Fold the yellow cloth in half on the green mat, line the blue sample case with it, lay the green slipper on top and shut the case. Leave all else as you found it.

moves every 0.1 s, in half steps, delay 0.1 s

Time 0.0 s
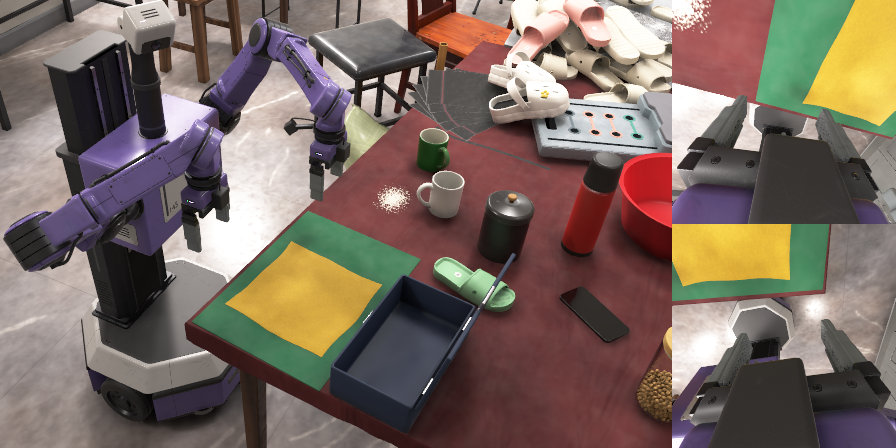C541 R448738514500600500457500410094e378714479 L508743564500600500457500410094e472690640

hold
R500496500 L500496500
R500488500e500488500 L500488500e500488500
R500476500e500476500 L500476500e500476500
R500460500e500460500 L500460500e500460500
R499448502e500448500 L500448500e500450500
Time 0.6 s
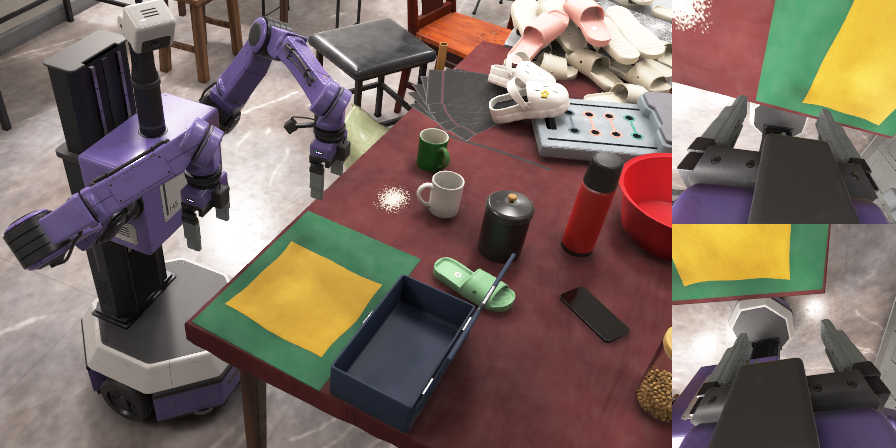C541 R448736514500600500457500410094e378711479 L508741564500600500457500410094e472688640

R500434500e501438503 L500434500e498442499
R500430500e500434504 L500430500e498440499
R500432500e501436503 L500432500e498440499
R500438500e499438502 L500438500e498440499
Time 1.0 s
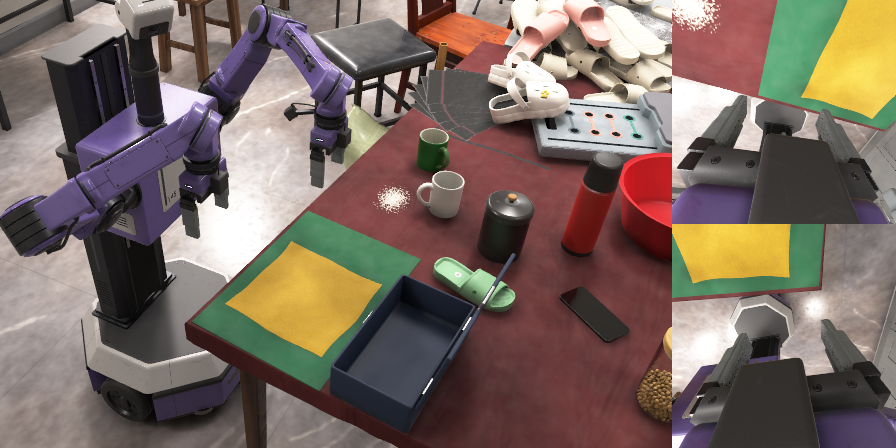C541 R448726514500600500457500410094e378701480 L508731564500600500457500410094e472679639

R500440500e500440500 L500440500e500440500
R500440500e500440500 L500440500e500440500
R500440500e500440500 L499440502e500440500
R499442502e500442500 L499444502e500442500
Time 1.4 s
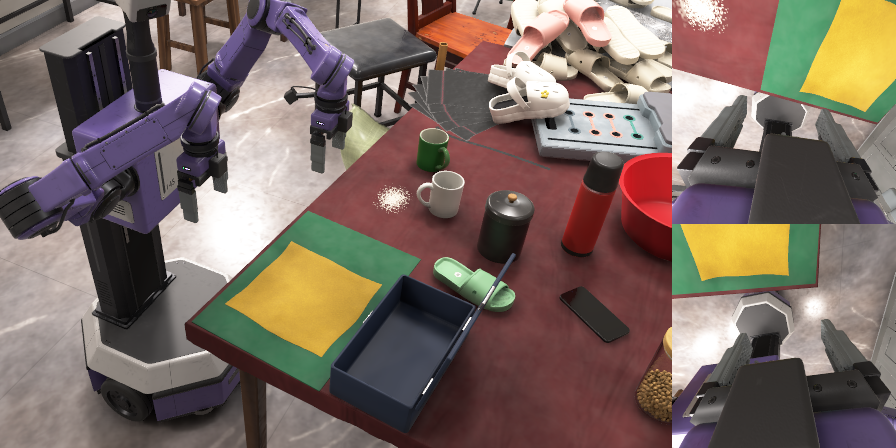C541 R448716514500600500457500410094e378692480 L508721564500600500457500410094e472669639

R500444500e500444500 L499444502e500442500
R500444500e500444500 L500444500e500444500
R500444500e500444500 L500442500e500444500
R500444500e500444500 L500444500e500444500
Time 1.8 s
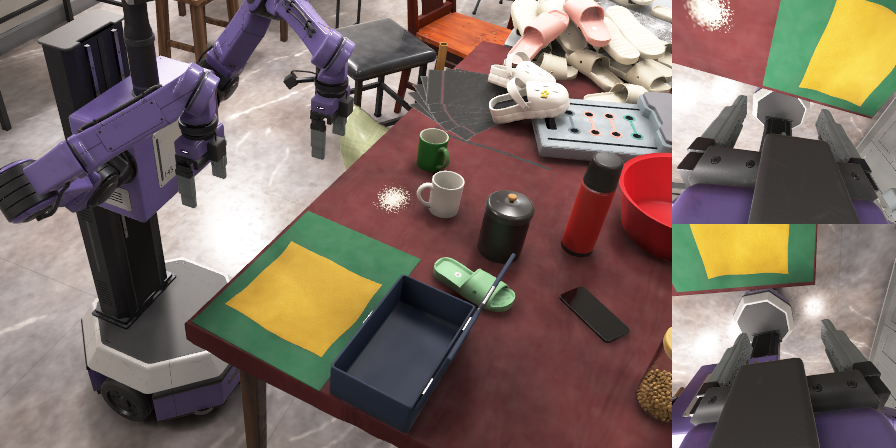C541 R448707514500600500457500410094e378683480 L508713564500600500457500410094e472660640

R500446500e500446500 L500446500e500444500
R500446500e501446498 L500446500e500444500
R500444500e500444500 L500444500e500444500
R500444500e500444500 L500444500e500444500
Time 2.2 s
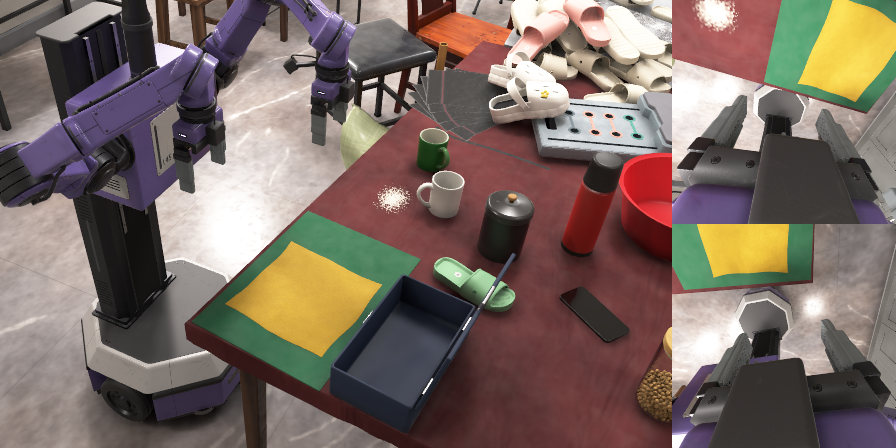C541 R448699514500600500457500410094e378675480 L508704564500600500457500410094e472652639

R499448502e499446497 L500448500e502444501
R499458502e500452496 L500458500e503446502
R500472500 L500472500e503460502
R500486500 L500486500
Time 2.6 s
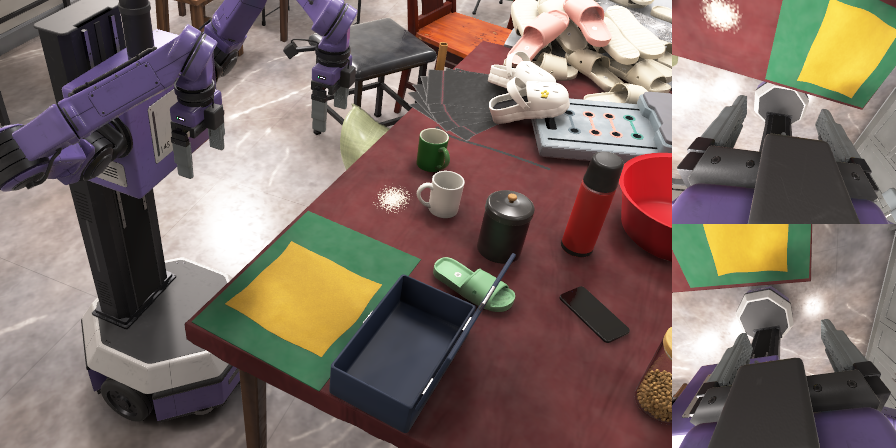C541 R448691514500600500457500410094e378667479 L508696564500600500457500410094e472643640

hold
hold
hold
R502504501500494500500 L496504502500504500500
R504510505500488500500 L493510505500510500500
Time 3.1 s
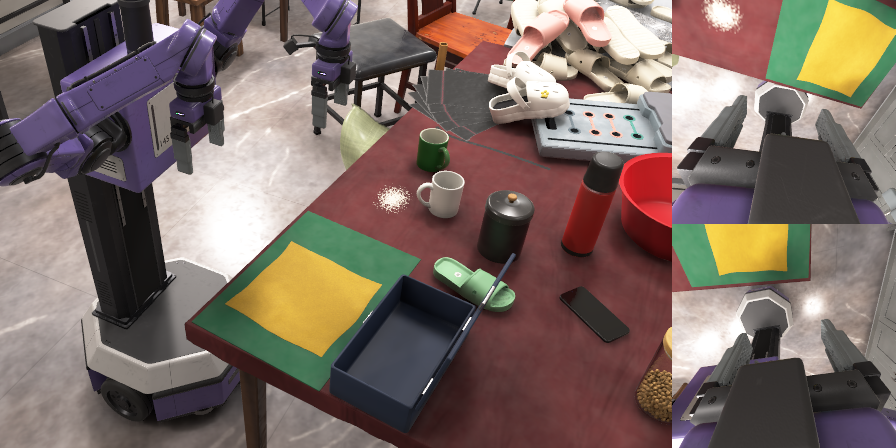C541 R448690514500600500457500410094e378666479 L508695564500600500457500410094e472642640

R509524508500476500500 L486522508500520500500
R514534512500466500500 L481530512500528500500
R516544516500458500500 L477538517500534500500
R518548517500452500500 L474542517500538500500
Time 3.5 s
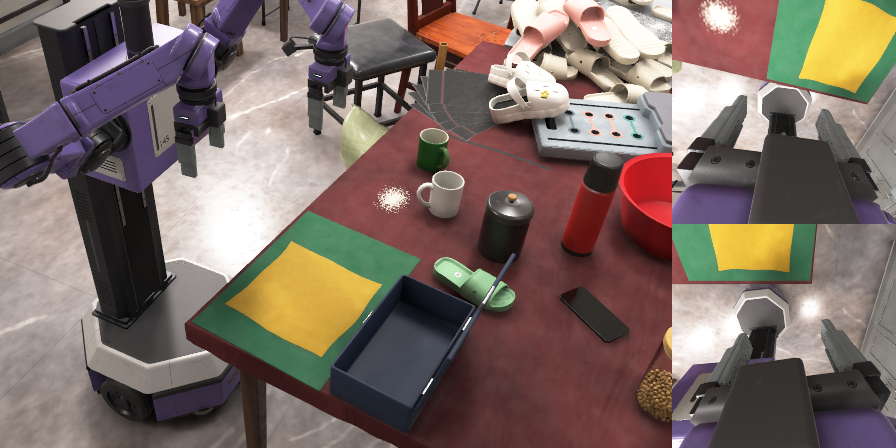C541 R449694515500600500469500405094e380668478 L506699565500600500447500415094e473642643

R518550517500450500500 L473546519500540500500
R518550517500448500500e528532484 L471546518500542500500
R518552517500450500500 L471546518500542500500
R518552517500450500500 L473546519500542500500
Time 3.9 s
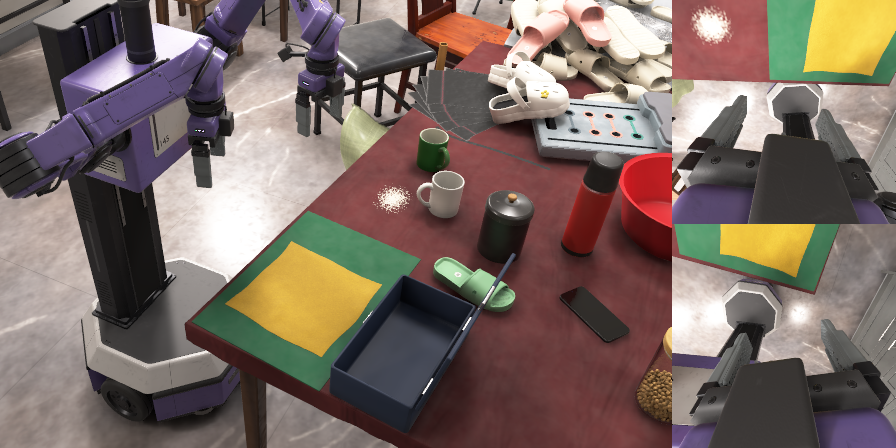C541 R452702518500600500495500400094e385672476 L502706568500600500430500428094e475643648

R518552517501450498500 L471546518500542500500e525516528
R518552517500448500500 L473546519500542500500
R518550517501448498500 L471546518500540500500
R521550516500448500500 L473546519500540500500
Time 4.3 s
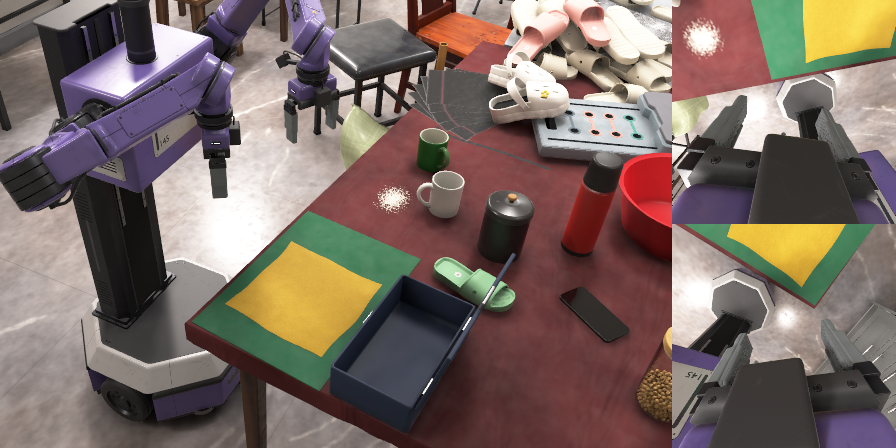C541 R455710520500600500523500403094e389677474 L497713571501600500416500446094e479646652

R520550518500450500500 L471546518500540500500
R518552517500450500500e532534493 L471546518500542500500
R518552517500450500500 L473546519500542500500
R518552517500450500500 L473546519500542500500
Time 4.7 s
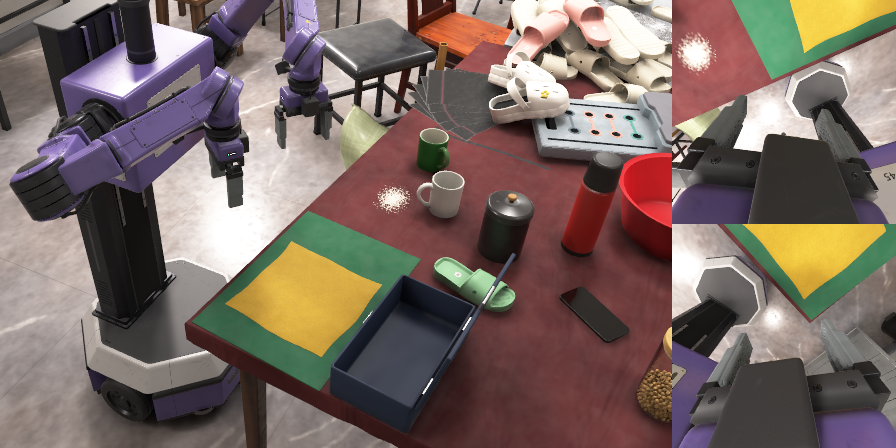C541 R458718523500600500549500413094e394682473 L493720573501600500406500466094e482648655

R519552515500450500500 L473546519500540500500
R518552517501450498500 L471546518502540501500
R518552517501450498500 L470546520502540501500e524526514
R520552518501448498500 L471546518500542500500
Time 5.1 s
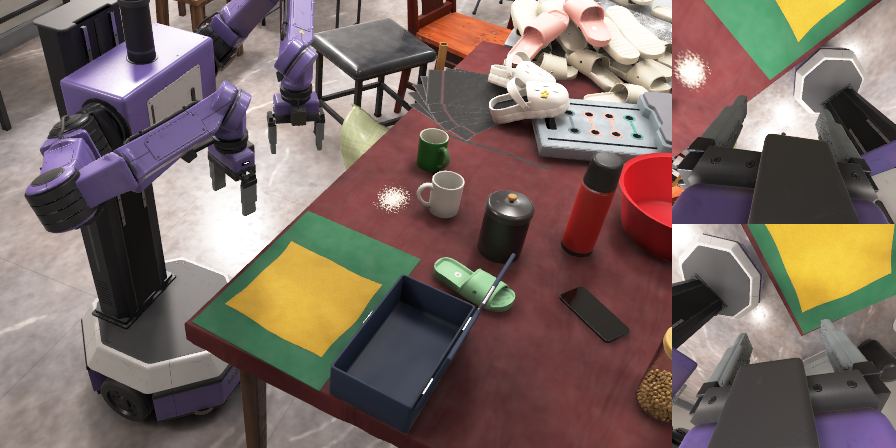C541 R461726526500600500570500429094e398686472 L489728576501600500401501487094e485651657

R518552517500448500500e531540499 L471548518499542502500
R520552518500450500500e532544500 L473546519500542500500
R518550517500450500500 L473546519500540500500
R517548514500454500500 L474542517500538500500
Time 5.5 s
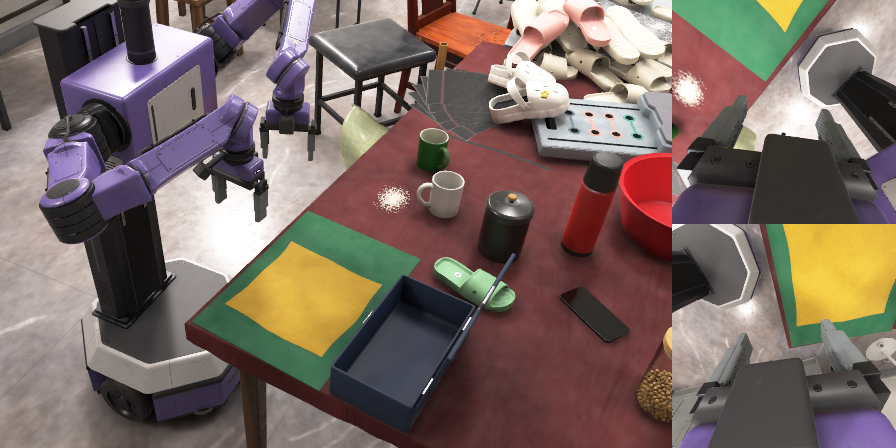C541 R464734529500600500587500451094e403693473 L484735579500600500401500510094e489655659

R514538512500462500500 L479534513500530500500
R510528510500472500500 L483526509500522500500
hold
L495506504500506500500
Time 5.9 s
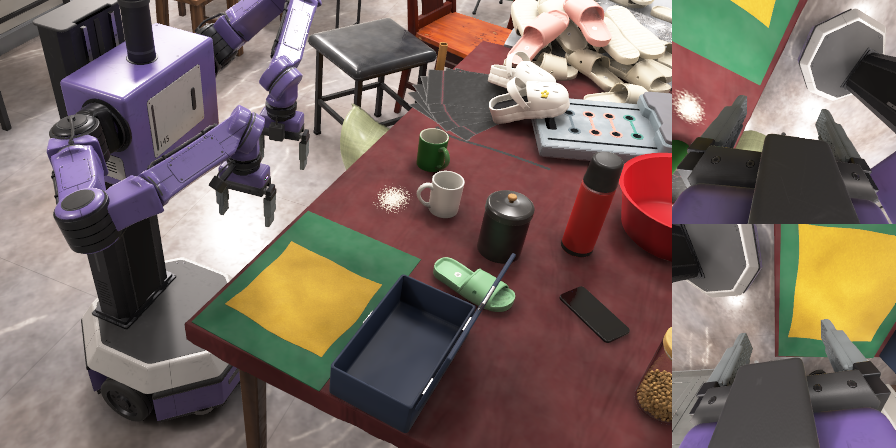C541 R466740530500600500595500470094e406697473 L481741581500600500403500526094e491657660

hold
L499500502
hold
R500500500
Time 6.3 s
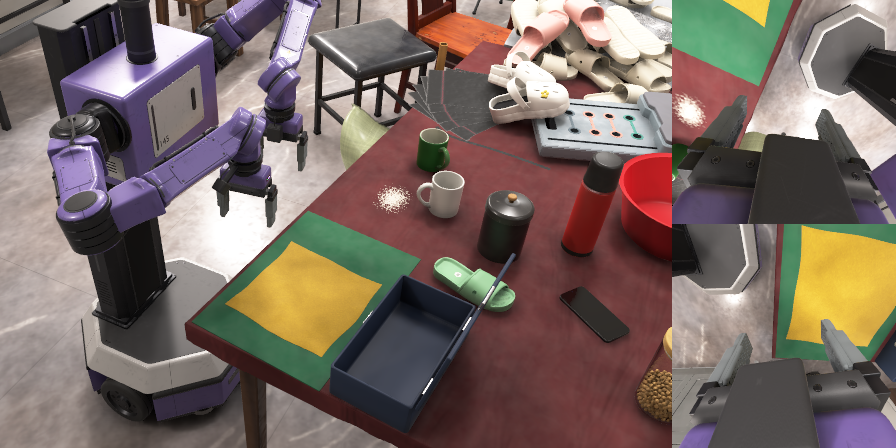C541 R466741531500600500596500472094e406697473 L481741582500600500404500528094e491658660

B504500500
B514500500
B529500500
B544500501
B555500501
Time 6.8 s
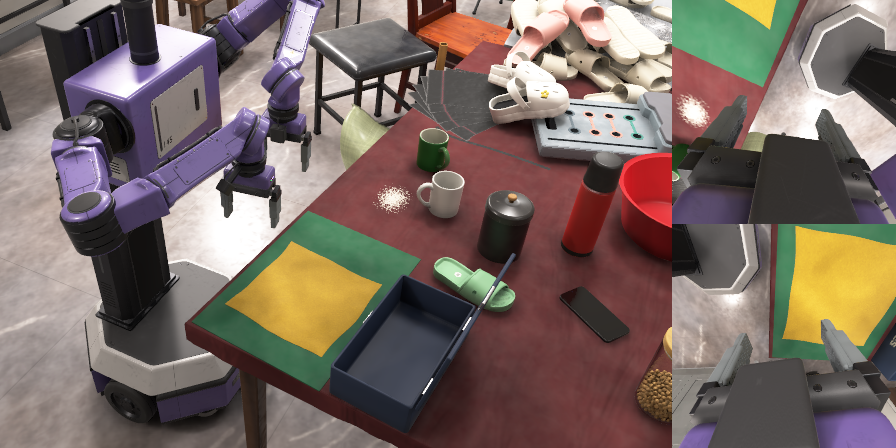C541 R472740528500600500596500472094e415697469 L487741579501600500404501528094e500658656

B562500501
B563500501
B560500501
B551500501
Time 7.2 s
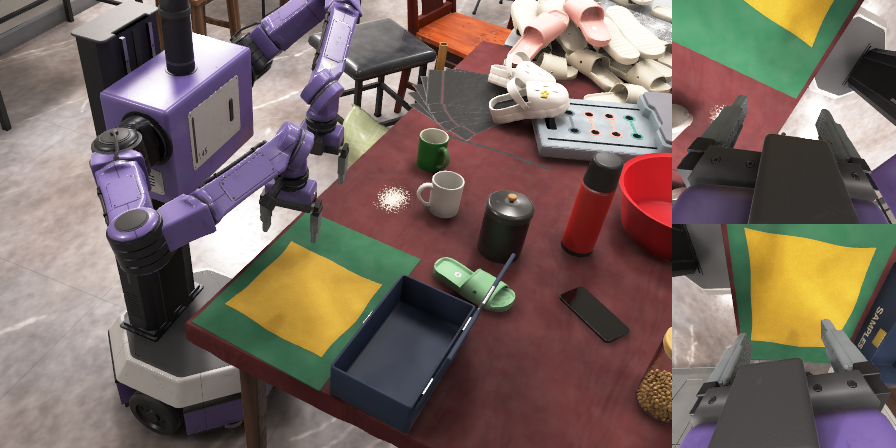C541 R495741517500600500596500472094e438697458 L510741568500600500404500527094e522658645

B539500501
B524500501
B509500497
B501500486
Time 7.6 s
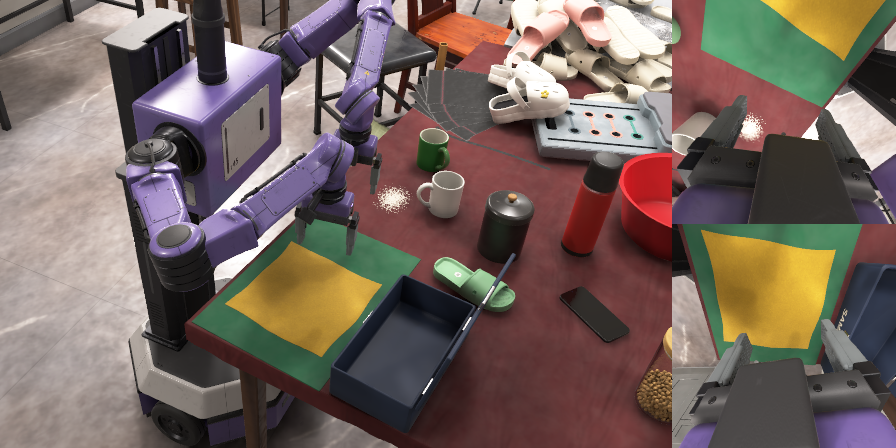C541 R509741511499600500596501472094e448697453 L523741562500600500404500527094e532658640

B500500468
R497500498 B503500450
L501502494 B504500437
B505500431
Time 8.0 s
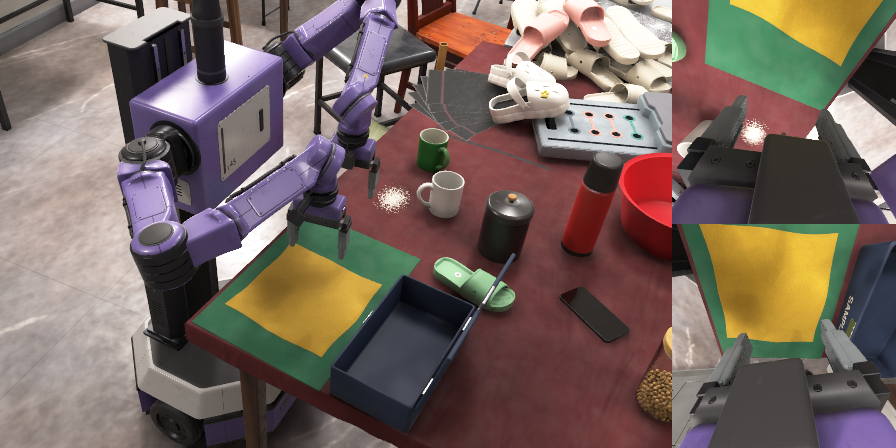C541 R501741504500600500593500463094e433697452 L520741554500600500407500536094e539658628

L497500498500502500500 B504500431
L497498501 B504500438
B503500452
B502500470
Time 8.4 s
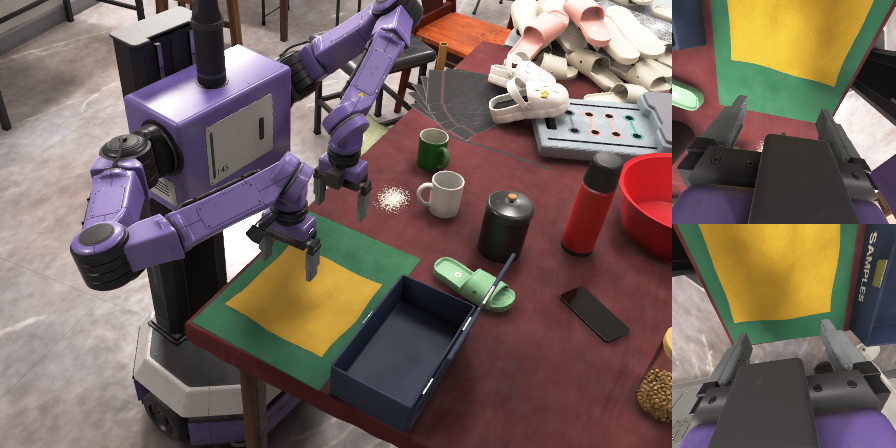C541 R486741492500600500584500447094e411697454 L514741537500600500416500554094e546658608

L503500502 B500500488
R502498504 L502500504500498500500
hold
hold
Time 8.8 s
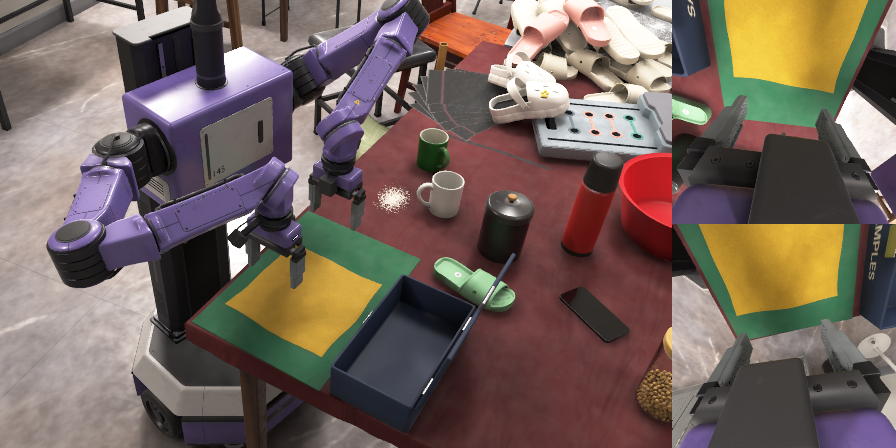C541 R483741490500600500582500443094e408697454 L513741534500600500417500556094e547658606

hold
hold
hold
R499514502500500500497 L499514502500500500497
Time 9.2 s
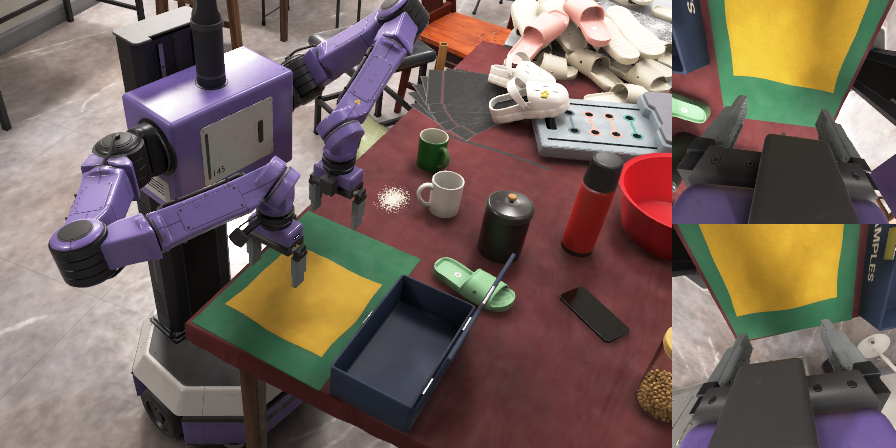C541 R483741490500600500583500444094e408697454 L513741534500600500417500556094e546657606

R498532499500500500483 L499532502500500500483
R497566498 L497566501
R496596495500500500487e490554497 L496594500500500500487e514532460
R493620496e489568498 L496618500e518542448
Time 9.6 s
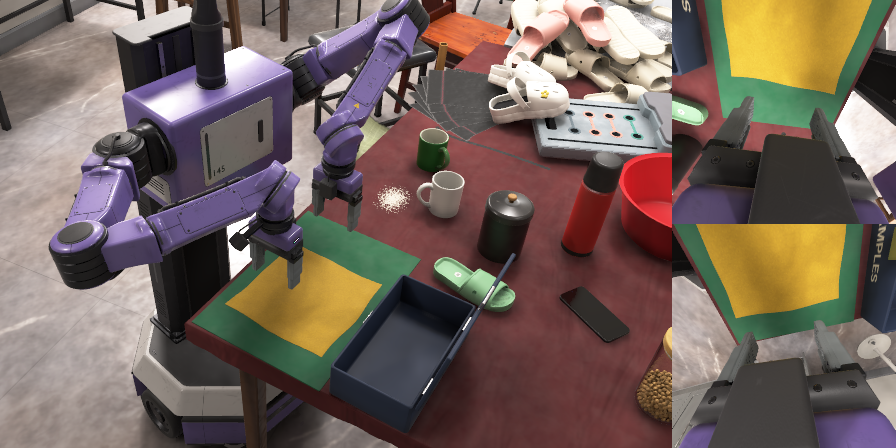C541 R483747490500600500583500444065e408701454 L513747534500600500417500556065e547660602

R493632496500500500487e487574502 L495630501500500500487e518550441
R493630496e488568505 L495630501e514552439
R494622499e490562506 L494622503e511552441
R494598499e490550506 L495598501
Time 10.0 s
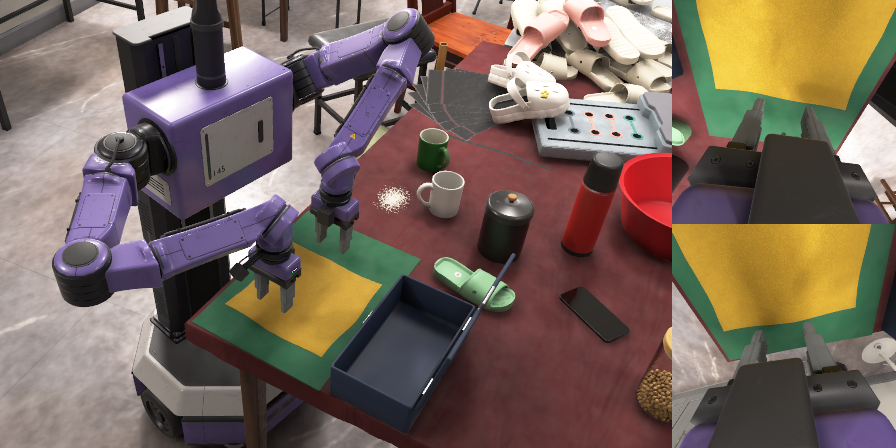C541 R482767490499600500583501444051e406712454 L512767534500600501417500556051e550668593

R496574500 L496574502
R497548501498500499500 L499546502
R499528502 L499528502
hold
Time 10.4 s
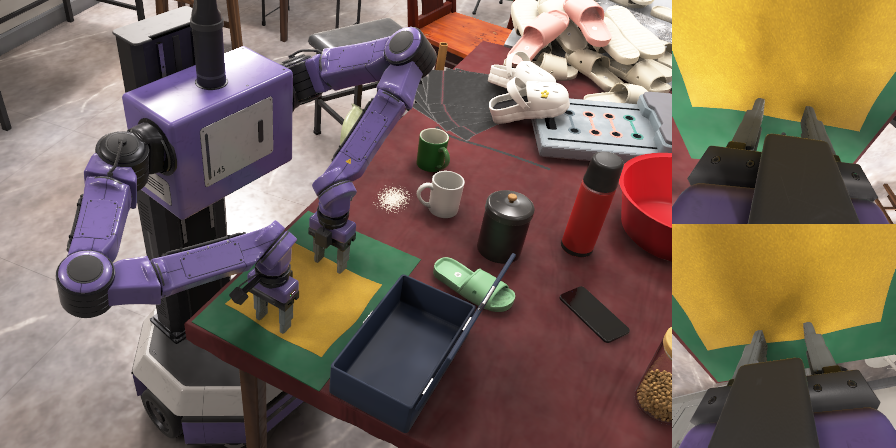C541 R481778490500600500583500444051e406716455 L511778535500600500417500556051e550672588

R500504500 L500506500
hold
hold
hold
R500502500 L500502500
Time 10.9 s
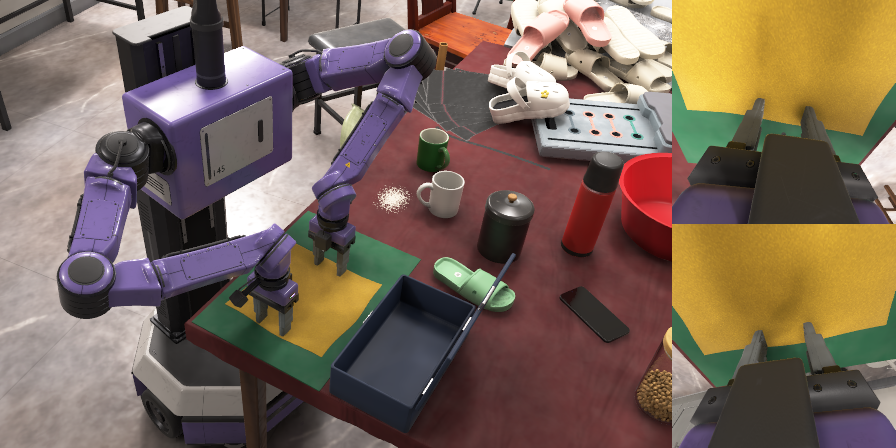C541 R481779490500600500583500444051e406717455 L511779535500600500417500556051e550672588

hold
R500504500 L500504500
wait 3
R500504500
hold
R500506500500500500490 L500506500500502500490
L498504499
R502504501 L499504497500500500497
R503504499500500500497
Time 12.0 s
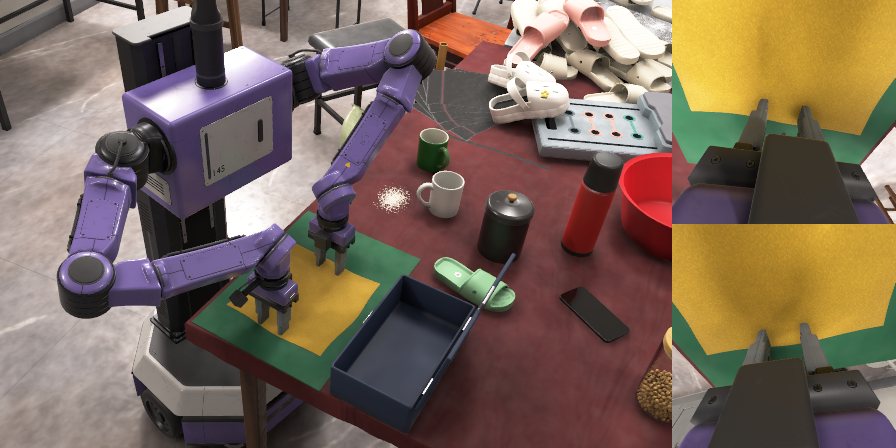C541 R481780490500600500583500444042e406717455 L511779535500600500417500556039e550672587

L501504498
hold
R501506498500500500490 L501504498499500502490
R501506498500500500490 L503506499
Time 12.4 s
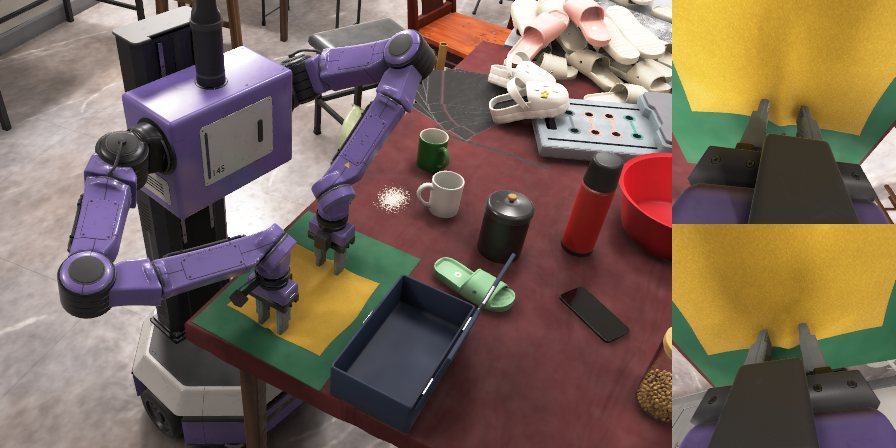C541 R481779490500600500583500444029e406717455 L511779535500600500417500556030e550672587

R499504497500500500490 L502504501499500502490
R501506498
R500506500500500500490 L500506500500500500490
R501504498500500500490 L502506501
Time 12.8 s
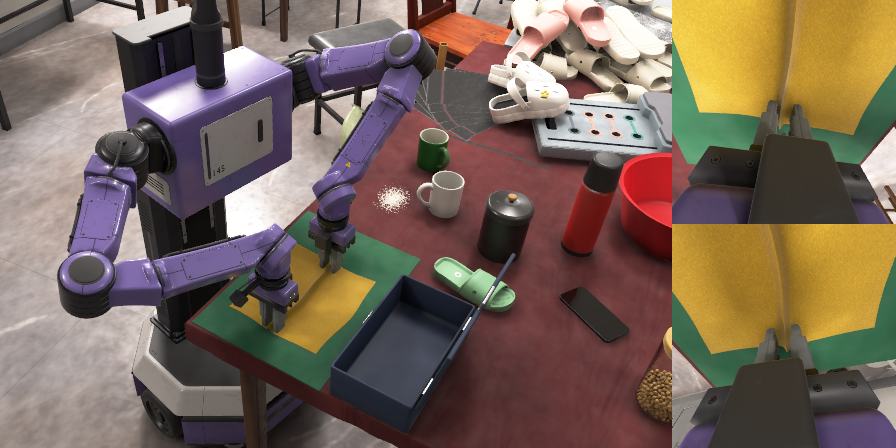C541 R482780490500600500583500444015e406717455 L511779535500600500417500556011e551672588

R498504499500500500493 L502504501500500500495
R500506500500500500495 L500504500500500500495
hold
R498506499 L499506502
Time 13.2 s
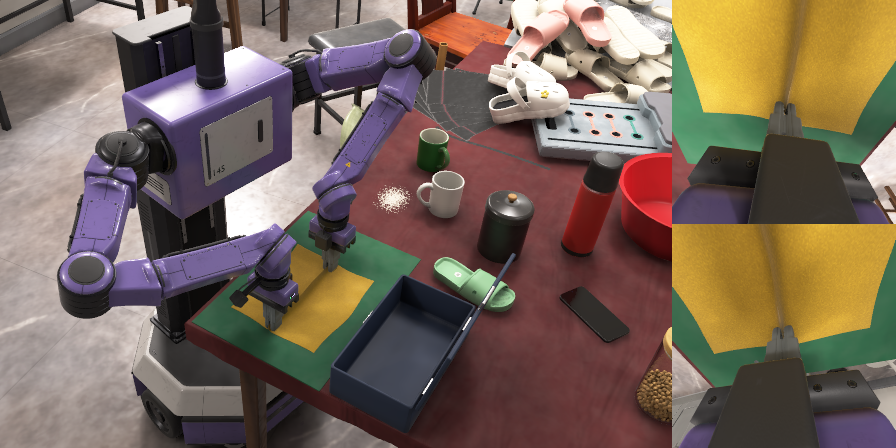C541 R482780490500600499583500444003e406716455 L511779535500600500417500556003e550672588

hold
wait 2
R496494500 L498494503
R492478502 L494478506
R483446509 L484446512
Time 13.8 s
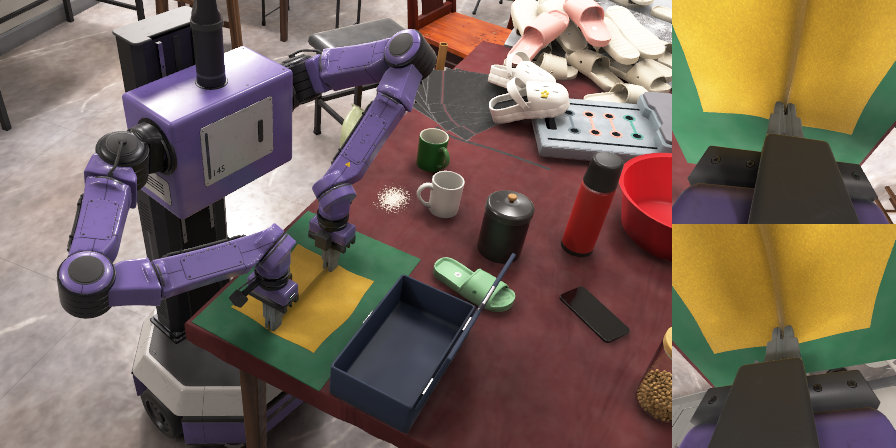C541 R481779490500600500583500444003e405716455 L511779535500600500417500556003e550672588

R474414517 L473412519e488450541
R462388526 L461388528e483438553
R454376531e471440497 L453376533e478436561
R454378531e472440500 L453380533e475440559
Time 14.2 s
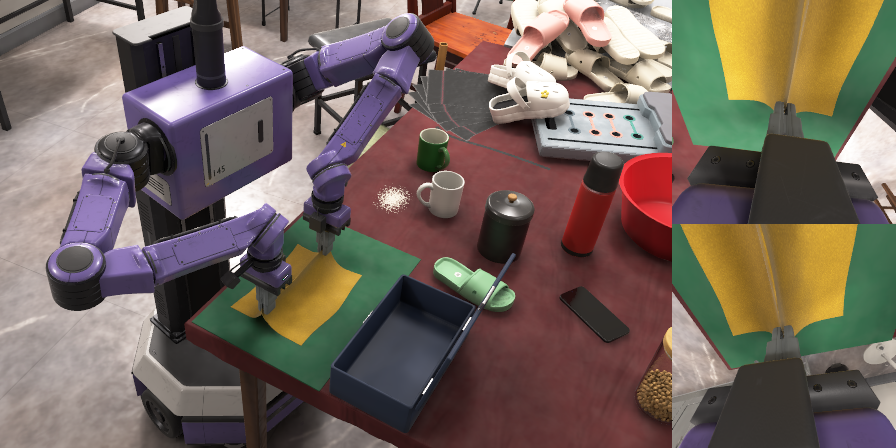C541 R476764493500600499583499444003e402708454 L506764538500600499417500556003e548663595

R462392526e478448501 L462392526e478450554
R485432510 L487432511
R512474491 L514474492
R539520472 L541520473
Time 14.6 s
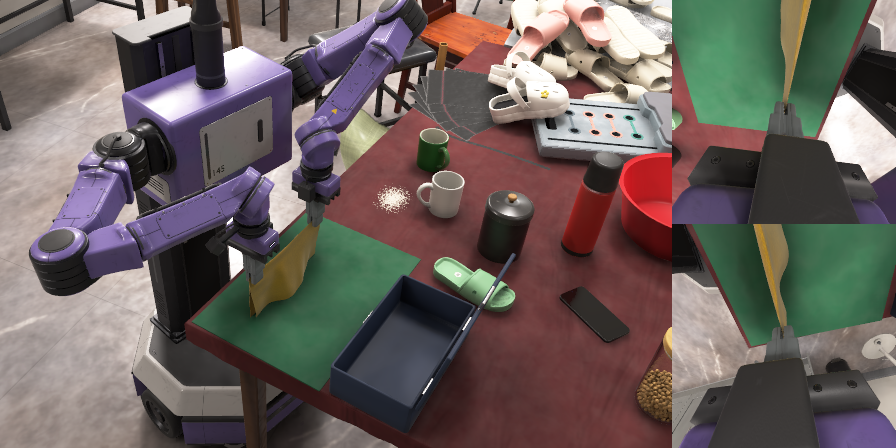C541 R472751496500600499583499444003e400702454 L502750541500600499417501556003e546657602

R558548460 L558550460
R563566455 L565566455
R564572456e541544501 L564572456e525552464
R562576457e540548502 L562576460
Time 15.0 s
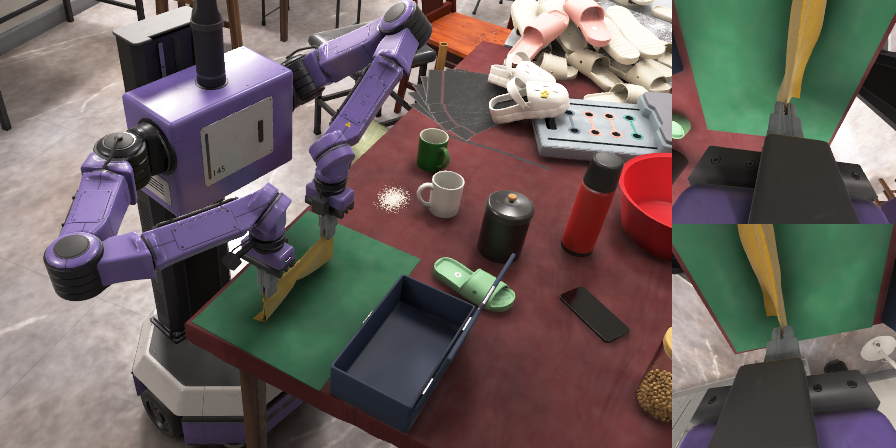C541 R482759489499600500583500444003e406706454 L512759534500600500417500556003e549663598

R559576458e539546504 L560576461
R555574460e538542506 L557574461
R553568464e535540507 L556568463
R550560464 L552560465
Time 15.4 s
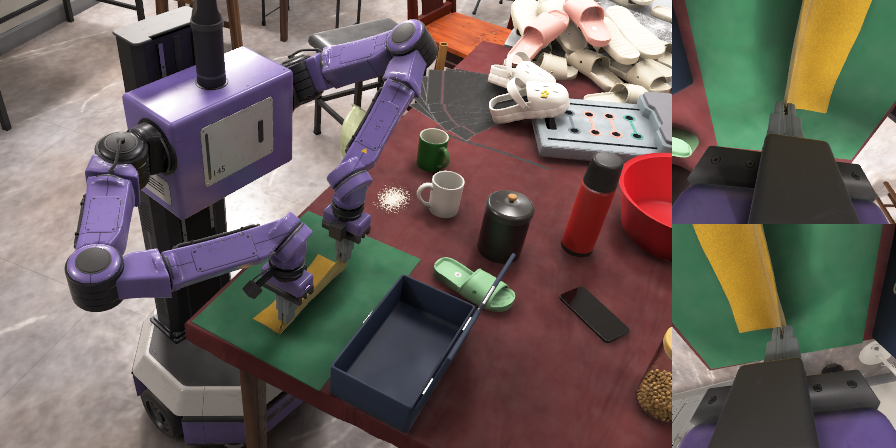C541 R491770483499600500583501444003e412713454 L521770528500600500417500556003e552671593

R549550466501500498505 L549550466498500499505
R543538469 L544538472
R535524476499500497512 L535526476500500500512
R521512484 L522512485
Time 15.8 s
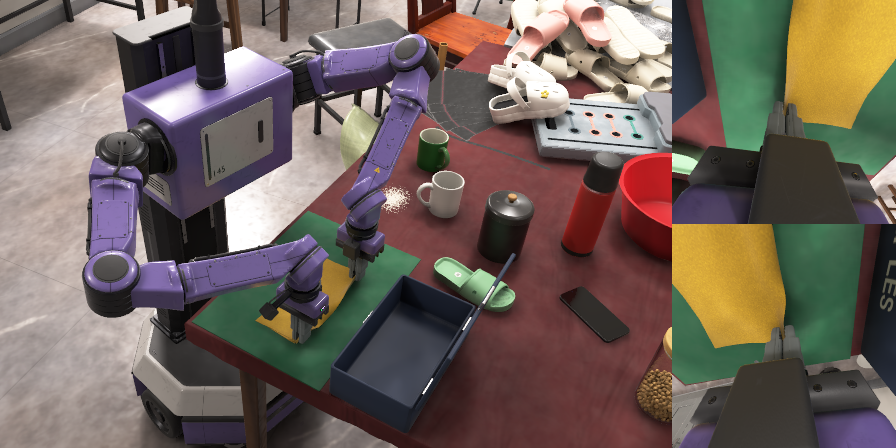C541 R498777478499600500583501444018e417716456 L528777524500600500417500556018e554677590

R511502493498500499512 L509502492500500500512
R504494498 L503492499
R499482502500500500516 L497482501498500499516
R493460505 L494460503
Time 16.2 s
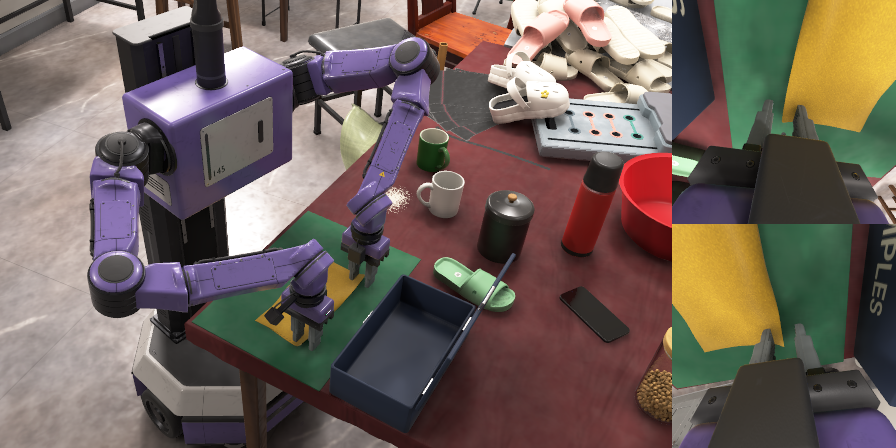C541 R499777478500600500583500444046e418716456 L529777523500600500417500556046e554677590

R489440507500500500504e491476495 L489442507500500500504
R488436509 L489436507
R491446508 L491444508
R494466506 L494464506
